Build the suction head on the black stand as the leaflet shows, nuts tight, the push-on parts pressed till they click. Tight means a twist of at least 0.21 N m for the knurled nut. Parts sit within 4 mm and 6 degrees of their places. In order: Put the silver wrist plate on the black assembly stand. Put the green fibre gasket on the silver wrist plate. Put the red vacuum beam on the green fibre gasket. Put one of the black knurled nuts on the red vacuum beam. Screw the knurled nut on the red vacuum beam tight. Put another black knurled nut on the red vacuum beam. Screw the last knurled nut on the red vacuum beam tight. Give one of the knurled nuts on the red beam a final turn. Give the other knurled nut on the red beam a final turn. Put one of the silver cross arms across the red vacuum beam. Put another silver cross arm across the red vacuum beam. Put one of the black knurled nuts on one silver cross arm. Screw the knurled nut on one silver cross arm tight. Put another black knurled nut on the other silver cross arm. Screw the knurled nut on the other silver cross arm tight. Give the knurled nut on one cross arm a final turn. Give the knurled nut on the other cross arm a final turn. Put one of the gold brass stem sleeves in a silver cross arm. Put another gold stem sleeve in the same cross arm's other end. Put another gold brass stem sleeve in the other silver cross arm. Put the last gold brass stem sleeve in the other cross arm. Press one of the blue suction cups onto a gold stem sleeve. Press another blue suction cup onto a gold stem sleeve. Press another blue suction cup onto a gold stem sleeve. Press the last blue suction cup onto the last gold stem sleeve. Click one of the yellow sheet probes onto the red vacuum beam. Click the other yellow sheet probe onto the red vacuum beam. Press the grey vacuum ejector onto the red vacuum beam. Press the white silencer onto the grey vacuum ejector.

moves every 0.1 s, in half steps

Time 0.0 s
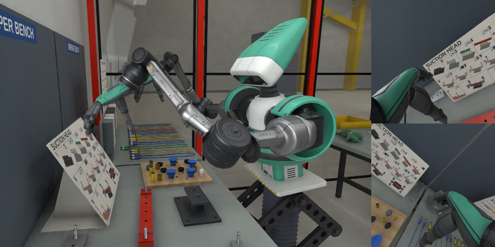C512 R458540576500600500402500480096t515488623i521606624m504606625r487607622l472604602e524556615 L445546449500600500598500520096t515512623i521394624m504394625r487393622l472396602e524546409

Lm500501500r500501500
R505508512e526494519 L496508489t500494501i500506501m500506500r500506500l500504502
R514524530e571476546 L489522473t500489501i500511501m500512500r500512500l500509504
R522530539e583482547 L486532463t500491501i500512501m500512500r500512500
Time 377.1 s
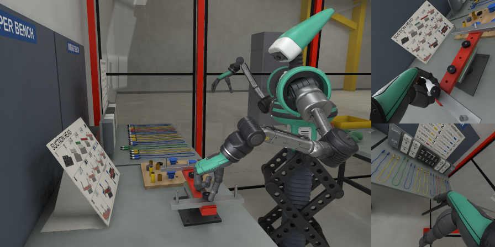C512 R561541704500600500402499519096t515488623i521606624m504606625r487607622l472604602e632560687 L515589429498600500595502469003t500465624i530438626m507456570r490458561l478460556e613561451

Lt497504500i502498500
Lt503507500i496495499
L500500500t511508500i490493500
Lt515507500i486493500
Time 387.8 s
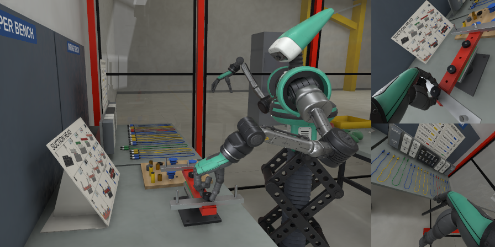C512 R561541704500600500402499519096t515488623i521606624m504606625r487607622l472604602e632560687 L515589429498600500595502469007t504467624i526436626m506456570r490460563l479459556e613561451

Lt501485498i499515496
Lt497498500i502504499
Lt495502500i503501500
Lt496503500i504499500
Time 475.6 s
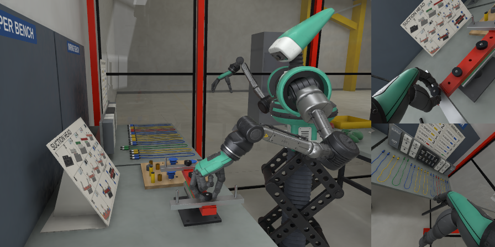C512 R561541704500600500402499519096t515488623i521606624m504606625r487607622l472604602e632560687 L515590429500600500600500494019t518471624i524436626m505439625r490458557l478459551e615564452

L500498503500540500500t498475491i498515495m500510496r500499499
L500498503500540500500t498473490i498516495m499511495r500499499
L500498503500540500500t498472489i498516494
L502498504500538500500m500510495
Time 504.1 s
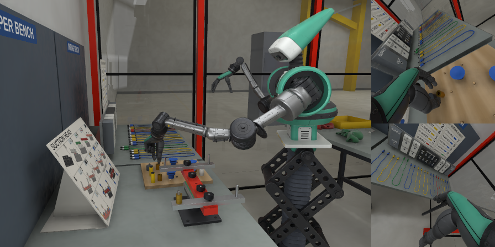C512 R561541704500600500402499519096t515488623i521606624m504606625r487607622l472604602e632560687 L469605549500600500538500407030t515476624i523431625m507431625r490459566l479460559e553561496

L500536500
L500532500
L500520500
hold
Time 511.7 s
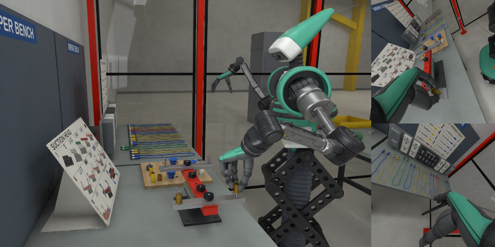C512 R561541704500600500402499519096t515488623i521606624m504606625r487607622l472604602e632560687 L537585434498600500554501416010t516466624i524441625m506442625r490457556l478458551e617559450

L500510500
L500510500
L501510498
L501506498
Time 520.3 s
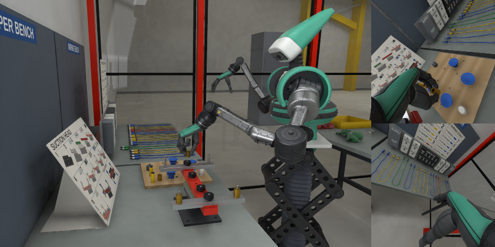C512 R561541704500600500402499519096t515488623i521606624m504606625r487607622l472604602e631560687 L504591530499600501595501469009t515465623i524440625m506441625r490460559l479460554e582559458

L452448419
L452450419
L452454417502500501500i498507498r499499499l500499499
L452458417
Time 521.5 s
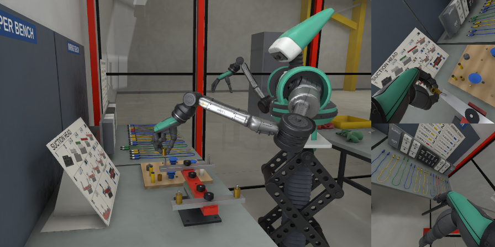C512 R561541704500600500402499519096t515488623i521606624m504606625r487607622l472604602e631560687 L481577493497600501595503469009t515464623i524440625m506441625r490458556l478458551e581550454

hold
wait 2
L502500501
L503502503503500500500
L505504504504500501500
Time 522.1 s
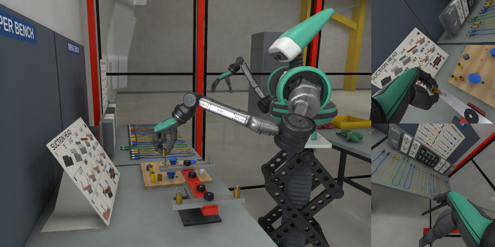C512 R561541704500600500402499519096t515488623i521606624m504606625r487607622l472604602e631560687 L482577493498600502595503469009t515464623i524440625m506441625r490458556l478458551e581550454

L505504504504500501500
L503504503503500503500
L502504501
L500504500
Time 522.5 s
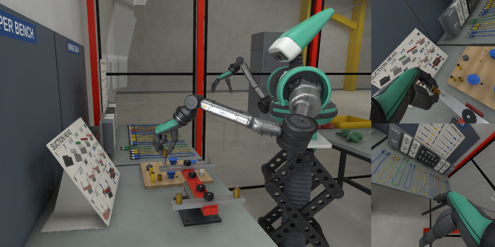C512 R561541704500600500402499519096t515488623i521606624m504606625r487607622l472604602e631560687 L482578494496600504595505469009t515464623i524440625m506441625r490458556l478458551e583550453

L501506498
L501506498
L500504500
L500506500
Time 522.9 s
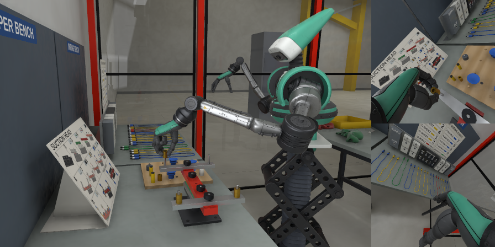C512 R561541704500600500402499519096t515488623i521606624m504606625r487607622l472604602e631560687 L482579494496600504595505469009t515464623i524440625m506441625r490458556l478458551e583550453

L500508500
L500510500
L500510500i499509497r500499500
L500512500
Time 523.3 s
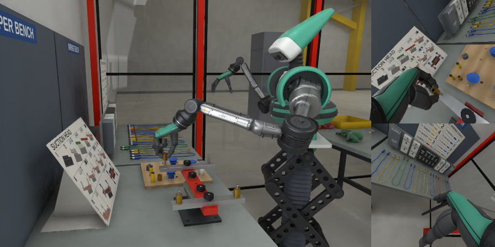C512 R561541704500600500402499519096t515488623i521606624m504606625r487607622l472604602e631560687 L482582494496600504595505469009t515464623i524440625m506441625r490457556l478458551e583551453

L500512500
L502512501
L502510501
L500510500e501496498
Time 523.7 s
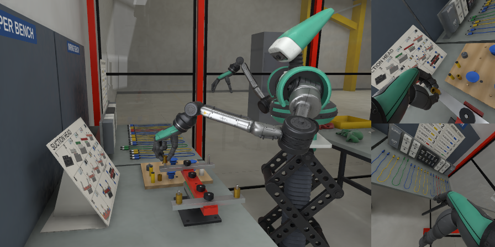C512 R561541704500600500402499519096t515488623i521606624m504606625r487607622l472604602e631560687 L482584494496600504595505469009t515464623i524440625m506441625r490457556l478458551e584552453

L500510500
L500508500
L500512500
L500510500
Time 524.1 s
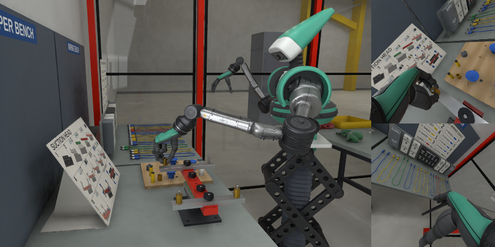C512 R561541704500600500402499519096t515488623i521606624m504606625r487607622l472604602e632560687 L482587494496600504595505469009t515464623i524440625m506441625r490457556l478458551e584552453

L500506500
L500504500
L500504500
L501504498
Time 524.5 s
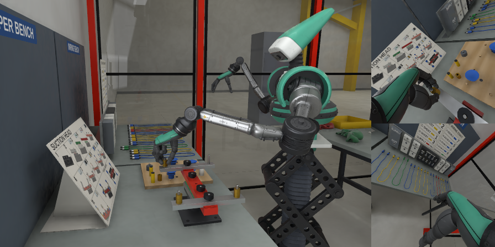C512 R561541704500600500402499519096t515488623i521606624m504606625r487607622l472604602e632560687 L482588494496600504595505469009t515464623i524440625m506441625r490457556l478458551e584552453

hold
hold
hold
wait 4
Lt503489497i498508497m500504499
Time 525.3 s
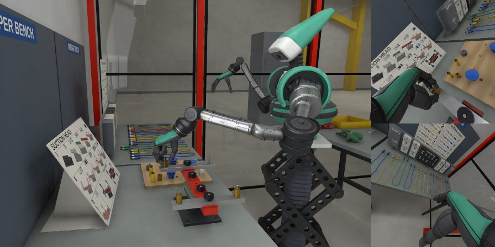C512 R561541704500600500402499519096t515488623i521606624m504606625r487607622l472604602e632560687 L482588494496600504595505469009t515464623i524440625m506441625r490457556l478458551e584552453

Lt501495499i499504499m500502500
Lt499500500i500499500m500500499
Lt500501500m500499500
Lt500501500i500498500m500498500
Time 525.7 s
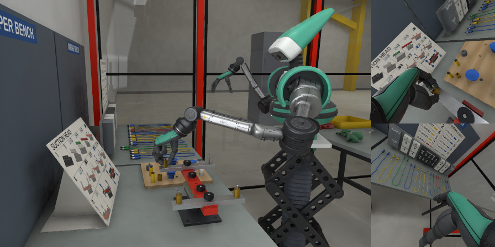C512 R561541704500600500402499519096t515488623i521606624m504606625r487607622l472604602e632560687 L482588494496600504595505469011t515466624i524439625m506440625r490457556l478458551e584552453

Lt500502500i500498500m500498500
Lt500503500i500497500m500497500
Lt500505500i500496500m500495500r500500503l500501503
Lr500501504
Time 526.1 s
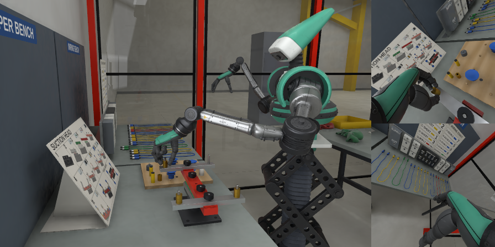C512 R561541704500600500402499519096t515488623i521606624m504606625r487607622l472604602e632560687 L482588494496600504595505469018t515469624i524435625m506436625r490457557l478459552e584552453

Lt500503500i499498500m500497500r500504505l501503504
Lt500502500r500502505l501501504
Lr500500504l500501504
Lr500499503
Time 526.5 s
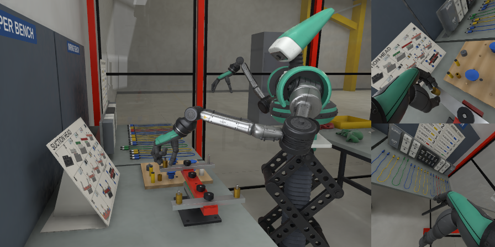C512 R561541704500600500402499519096t515488623i521606624m504606625r487607622l472604602e632560687 L482588494496600504595505469024t515472624i524434625m506434625r490460563l479461557e584552453

Lr500500502l500500502
hold
Lt500502500i500499500m500499500r500500501
L500486500t500503500i500497500m500497500r500500501
L502466501
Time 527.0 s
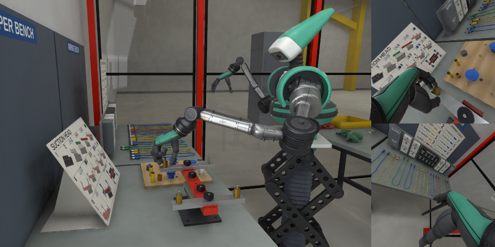C512 R561541704500600500402499519096t515488623i521606624m504606625r487607622l472604602e632560687 L482587494496600504595505469027t515474624i524432625m506432625r490459566l478461559e584552453

L498450506500508500500
L495446512500520500500
L492456522500530497500
L490470531498536499500
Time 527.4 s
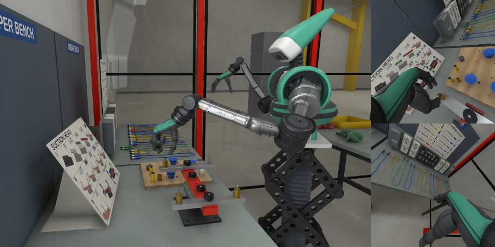C512 R561541704499600500402499519096t515488623i521606624m504606625r487607622l472604602e632560687 L481577496497600504591504458030t515475624i524431625m506431625r490460566l478461559e580550454

L487486538498536499500
L486500543498536499500
L486510543498536499500
L487518541500538500500
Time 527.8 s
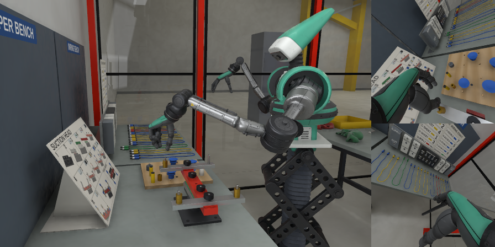C512 R561541704500600500402499519096t515488623i521606624m504606625r487607622l472604602e632560687 L479576505499600503576503435030t515475624i524431625m506431625r490460566l478461559e572553461

L488524537500538500500
L489530532500536500500
L490534528499536502500
L491538526497536500500
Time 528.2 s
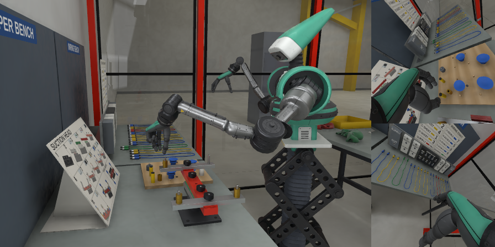C512 R561541704500600500402499519096t515488623i521606624m504606625r487607622l472604602e632560687 L476582511500600503558502419030t515475624i524431625m506431625r490460566l478461559e565556469

L494538523497536500500
L493540521500536500500
L494542516500536500500
L495544512499536502500
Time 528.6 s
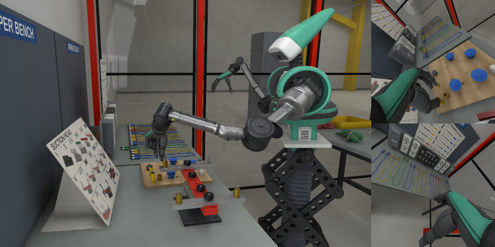C512 R561541704500600500402499519096t515488623i521606624m504606625r487607622l472604602e632560687 L475591516501600502532502405030t515475624i524431625m506431625r490460566l478461559e559556476

L498544509497536500500
L499544507497536500500
L498540506499528502500
L499540504499518502500
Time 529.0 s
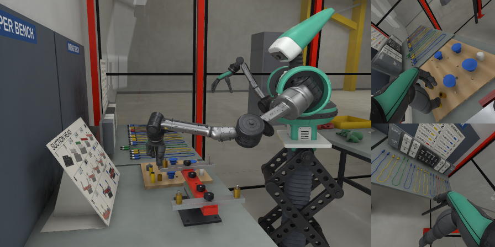C512 R561541704500600500402499519096t515488623i521606624m504606625r487607622l472604602e632560687 L475600518501600500509500400030t515475624i524431625m506431625r490460566l478461559e554556484

L500528500
L500512500500502500500
hold
hold
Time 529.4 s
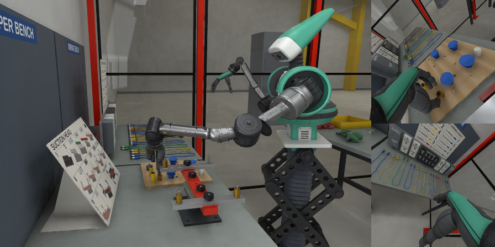C512 R561541704500600500402499519096t515488623i521606624m504606625r487607622l472604602e632560687 L474604518500600500504500400030t515475624i524431625m506431625r490460566l478461559e554556486

hold
hold
hold
L498516499
L498530499
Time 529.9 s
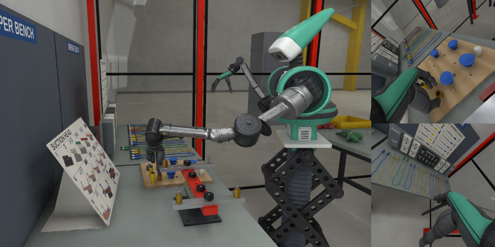C512 R561541704500600500402499519096t515488623i521606624m504606625r487607622l472604602e632560687 L474606518500600500504500400030t515475624i524431625m506431625r490460566l478461559e554556486

L498536499
L500532500
L500520500
L500508500
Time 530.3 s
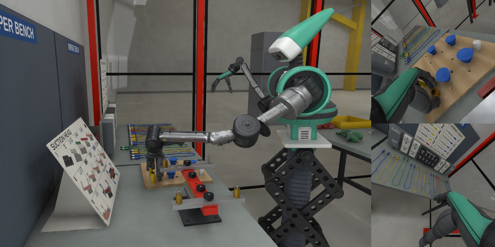C512 R561541704500600500402499519096t515488623i521606624m504606625r487607622l472604602e632560687 L474612518500600500504500400030t515475624i524431625m506431625r490460566l478461559e553557488

L500500500
hold
Lt500499500i500503500m500502500
Lt500493500i500508500m500508500
L500498500499500502500t500489500i500511500m500512500
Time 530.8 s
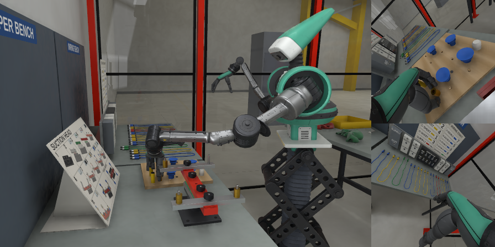C512 R561541704500600500402499519096t515488623i521606624m504606625r487607622l472604602e632560687 L474612518500600500504500400028t515475624i524432625m506432625r490460566l478461559e553557488

Li500505500m500505500
Lt500498501i500505500m500505500
Lt501500499i500503499m500501499
Lt501495498i499505498m500504498r500500498l501500499
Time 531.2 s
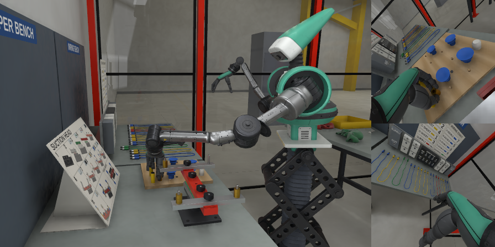C512 R561541704500600500402499519096t515488623i521606624m504606625r487607622l472604602e632560687 L474612518499600500504500400012t514468625i524440626m506441625r490460566l478461559e554557488

L500496500t502488496i499506498m500505498r500500497l501500497
L500476500t502487496i499506498m500505498
L503450500i499507498m500505498r500500497l501500497
L521426494500498500500m499506498r500500497
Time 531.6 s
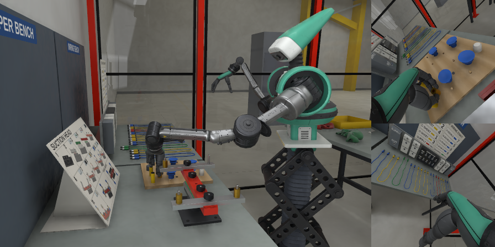C512 R561541704500600500402500519096t515488623i521606624m504606625r487607622l472604602e632560687 L474607518499600500504500400009t515466623i524441625m507442624r490460563l479461556e554557486

L541416487501496498500i498508498r500500497l500500498
L566418479501494498500r500500497l500500498e555502421
L582426476503490500500
L591434474503490500500t500488497r500499497l500499498
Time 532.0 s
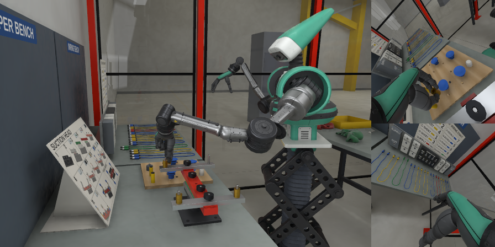C512 R561541704500600500402500519096t515488623i521606624m504606625r487607622l472604602e631560687 L486590514499600500509500400009t516466623i524441626m505444625r491460559l479461554e564557471

L594438474501490498500
L595444472501490498500
L595450472503490497500t500488496r499499499l500499499
L587462476503492497500
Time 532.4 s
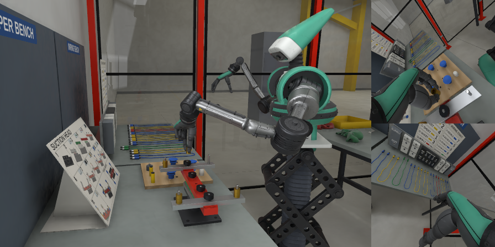C512 R561541704500600500402499519096t515488623i521606624m504606625r487607622l472604602e631560687 L503580509498600501515501401009t515466624i524441626m505443625r491459557l479460552e582551454

L575472481501494498500
L567480485501496498500i499507497r500499499l500499499e563490474
L555498486501496498500
L543516486
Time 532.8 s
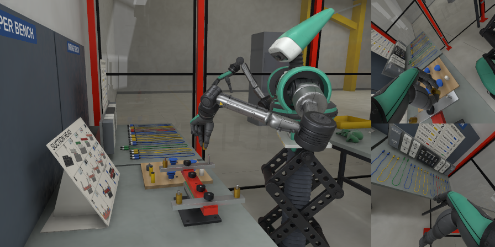C512 R561541704499600500402499519096t515488623i521606624m504606625r487607622l472604602e631560687 L520575505498600502520502402008t515466624i524442625m505443625r490458556l478458551e595549447

L523516491
hold
hold
hold
